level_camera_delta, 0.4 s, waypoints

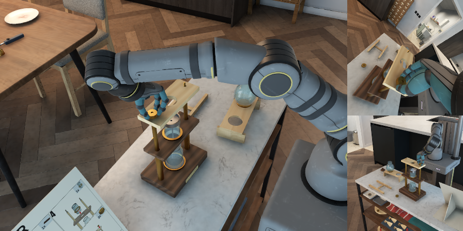R -83 541 585, 0 100 0, 75 0 67, 17, tips 12 24 104, 18 54 106, 3 53 105. Base. Camera 843, -4 69 73, 100 5 0

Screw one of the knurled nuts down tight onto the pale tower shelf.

R499499500500496500499t500499500i501500500m500501500 B500500500
